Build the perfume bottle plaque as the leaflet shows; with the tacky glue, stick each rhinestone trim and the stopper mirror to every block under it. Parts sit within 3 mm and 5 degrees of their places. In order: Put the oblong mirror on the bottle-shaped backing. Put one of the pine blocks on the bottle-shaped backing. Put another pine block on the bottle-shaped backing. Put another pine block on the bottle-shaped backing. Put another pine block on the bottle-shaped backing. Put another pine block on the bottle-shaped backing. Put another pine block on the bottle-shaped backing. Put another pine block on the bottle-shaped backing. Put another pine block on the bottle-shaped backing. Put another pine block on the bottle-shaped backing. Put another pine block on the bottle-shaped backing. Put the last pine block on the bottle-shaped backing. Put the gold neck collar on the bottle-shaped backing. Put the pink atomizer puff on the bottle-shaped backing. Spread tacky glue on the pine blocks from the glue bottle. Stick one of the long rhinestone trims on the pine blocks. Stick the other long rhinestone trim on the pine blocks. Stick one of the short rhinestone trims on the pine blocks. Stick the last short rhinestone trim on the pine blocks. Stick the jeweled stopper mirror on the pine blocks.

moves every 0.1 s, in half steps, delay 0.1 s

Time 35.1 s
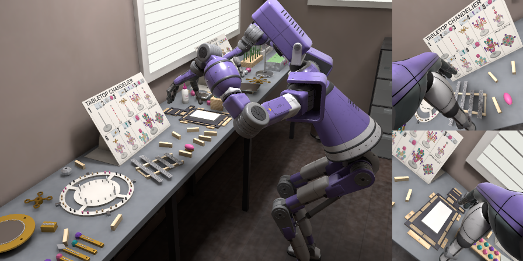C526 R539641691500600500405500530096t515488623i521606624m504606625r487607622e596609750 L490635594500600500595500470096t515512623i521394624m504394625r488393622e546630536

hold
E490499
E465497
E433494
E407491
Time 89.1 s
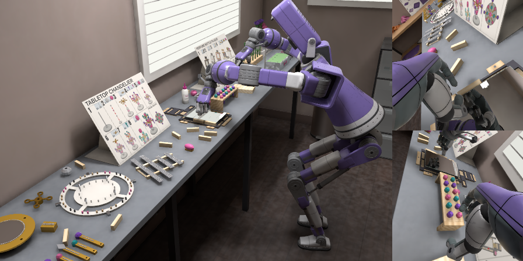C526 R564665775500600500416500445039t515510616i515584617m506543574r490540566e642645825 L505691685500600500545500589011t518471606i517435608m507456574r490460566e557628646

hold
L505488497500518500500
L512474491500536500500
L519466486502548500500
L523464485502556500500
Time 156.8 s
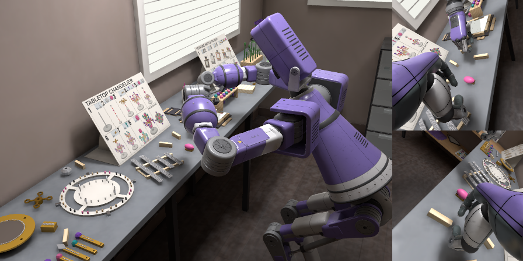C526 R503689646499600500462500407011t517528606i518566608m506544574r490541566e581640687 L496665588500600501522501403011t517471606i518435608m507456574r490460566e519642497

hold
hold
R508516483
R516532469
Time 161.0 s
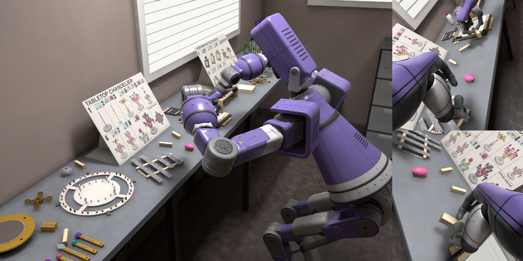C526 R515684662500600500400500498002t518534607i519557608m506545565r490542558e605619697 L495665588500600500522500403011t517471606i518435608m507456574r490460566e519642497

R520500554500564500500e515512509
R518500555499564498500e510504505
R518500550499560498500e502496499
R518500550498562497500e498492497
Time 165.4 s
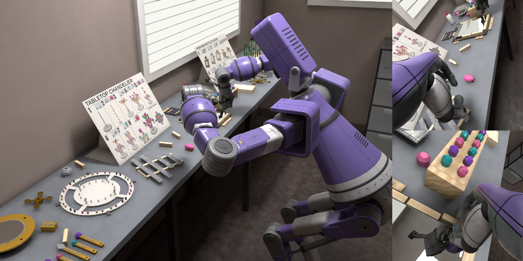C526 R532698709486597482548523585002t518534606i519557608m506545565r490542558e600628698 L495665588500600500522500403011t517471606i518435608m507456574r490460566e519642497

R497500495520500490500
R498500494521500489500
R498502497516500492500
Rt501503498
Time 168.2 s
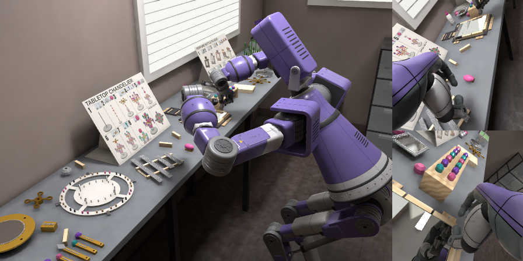C526 R531688702500600500542500591010t518529606i518565608m506543574r490540566e593621692 L495665588500600500522500403011t517471606i518435608m507456574r490460566e519641497

R457460439500476500500e470474471
R446474425500474500500e459482464
R439486418500472500500e450488458
R439494418500472500500
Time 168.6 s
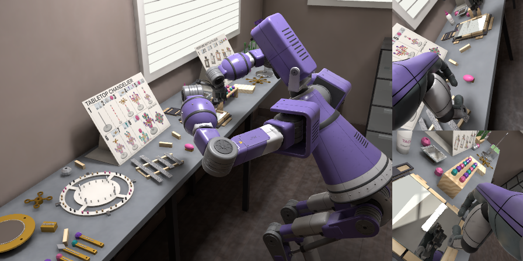C526 R520682686500600500523500597010t518529606i518565608m506543574r490540566e585617685 L495665588500600500522500403011t517471606i518435608m507456574r490460566e519642497

R438500413500472500500
R438502413500474500500
R440508420498474501500e452506450
R444518422498474501500e456508449
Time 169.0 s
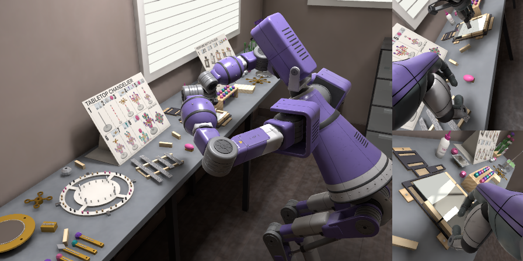C526 R508683670500600500506500600010t518529606i518565608m506543574r490540566e573618675 L495665588500600500522500403011t517471606i518435608m507456574r490460566e519642497

R452528431500476500500
R463532448500480500500
R479522473498488501500
hold
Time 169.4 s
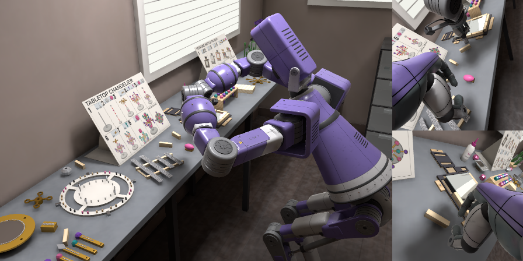C526 R500689658501600500492500600010t518529606i518565608m506543574r490540566e567622667 L495665588500600500522500403011t517471606i518435608m507456574r490460566e519642497

R500500500
hold
R498502501
R486516511501500502500
R474532519
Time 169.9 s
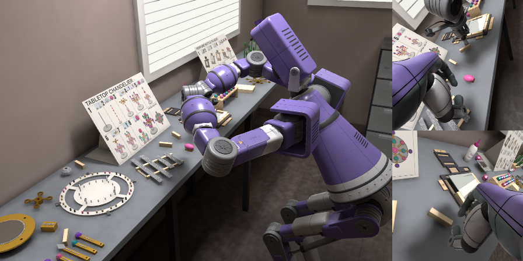C526 R499689658500600500491500600010t518529606i518565608m506543574r490540566e566623667 L495665588500600500522500403011t517471606i518435608m507456574r490460566e519642497

R472540520500502500500
R477536517
R488530510
R495526503
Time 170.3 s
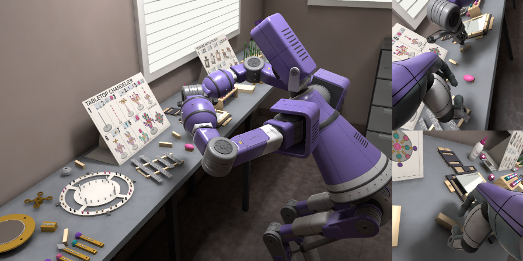C526 R494697662500600500492500600010t518529606i518565608m506543574r490540566e563630665 L495665588500600500522500403011t517471606i518435608m507456574r490460566e519642497

R500516500
hold
R500500500
hold
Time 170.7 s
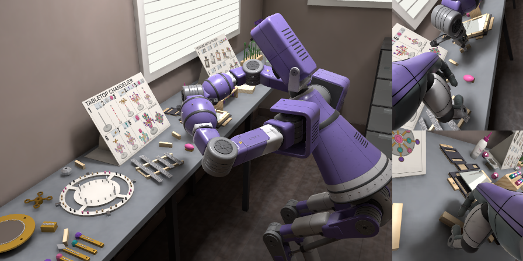C526 R494700663500600500492500600010t518529606i518565608m506543574r490540566e563631665 L495665588500600500522500403011t517471606i518435608m507456574r490460566e519642497

Rt500503500i500497500
Rt499505500i500495500
hold
Rt500503500i501495500
Ri500495500
Rt500501500i500495500
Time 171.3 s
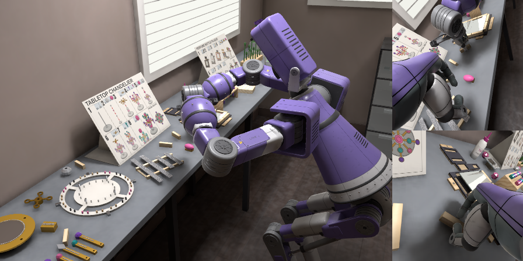C526 R494700663500600500492500600002t517534606i518559608m506543574r490540566e563631665 L495665588500600500522500403011t517471606i518435608m507456574r490460566e519642497

Ri500497500
Rt500500499i500499499
Rt501503498i501497498m500500497r500500497
hold
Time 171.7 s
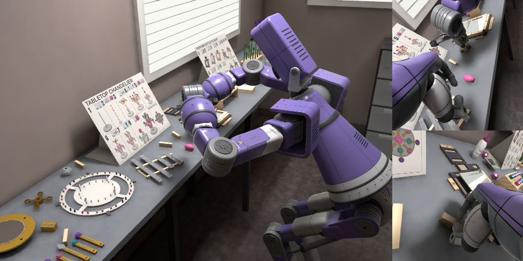C526 R494700663500600500492500600002t517533606i518557608m506543574r490540566e563631665 L495665588500600500522500403011t517471606i518435608m507456574r490460566e519642497

Rt501504498i501496498m500500497r500500497
Rt500504498m500500497r500500497
Rm500500497r500500497
R500498500m500500497r500500497
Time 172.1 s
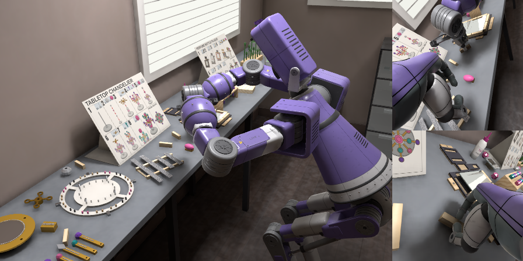C526 R494700663500600500492500600001t518534606i519557608m507543570r490540561e563631665 L495665588500600500522500403011t517471606i518435608m507456574r490460566e519642497

R500490500e501488497
R501478502500498500500m500500497r500501498
R507456503500488500500
R515438505500474500500
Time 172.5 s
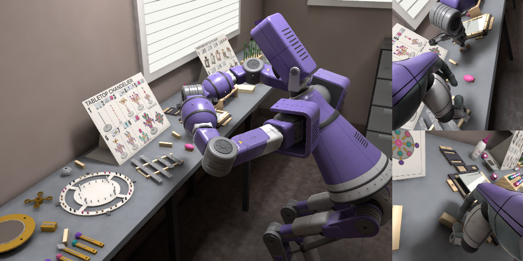C526 R494697663500600500491500600001t518534606i519557608m507543566r490541559e565627666 L495665588500600500522500403011t517471606i518435608m507456574r490460566e519642497

R528426511500458500500m500501499r500501499
R540422515500444500500e575436566
R559436522500438500500e595442575
R573454525499438498500e606470582
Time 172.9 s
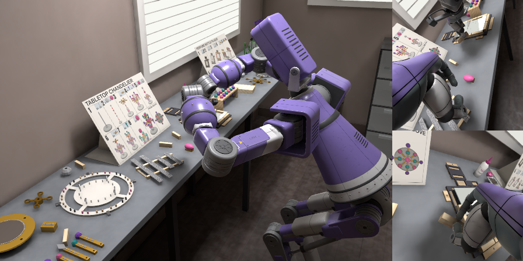C526 R501681665499600500458499591002t518534606i519557608m507544565r490542557e580615680 L495665588500600500522500403011t517471606i518435608m507456574r490460566e519642497

R585468529499436498500e622504593
R588474532497436499500e631526588
R592478534497438499500e638542576
R592480534500438500500e637542556
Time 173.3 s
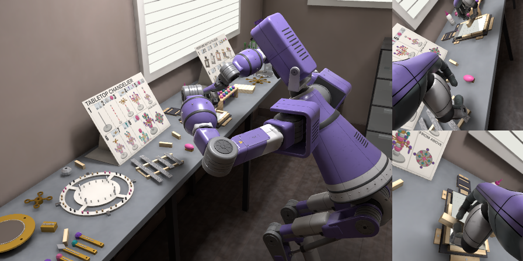C526 R522673672499600500417499556002t518534606i519557608m507544565r490542557e608618698 L495665588500600500522500403011t517471606i518435608m507456574r490460566e519642497

R594480533499436498500e634550541
R592478534499436498500e630556527
R594480537499436498500e625548511
R591480535499438498500
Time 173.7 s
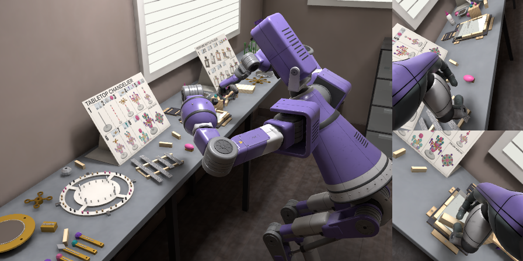C526 R540669679499600501402499517002t518534606i519557608m507544565r490542557e637629704 L495665588500600500522500403011t517471606i518435608m507456574r490460566e519642497

R583480531499444498500
R568484526497452499500
R540492515497472499500
hold
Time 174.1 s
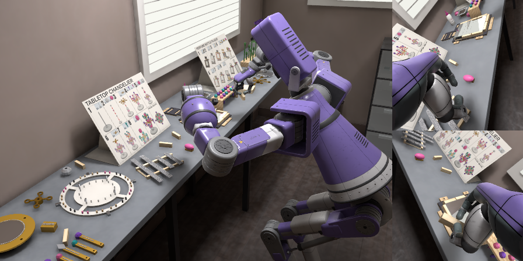C526 R556665685498600500402498479002t518534606i519557608m507544565r490542557e652634703 L495665588500600500522500403011t517471606i518435608m507456574r490460566e519642497

hold
R498500501
R500500500499500498500 B501501500
R500500500 B508504504
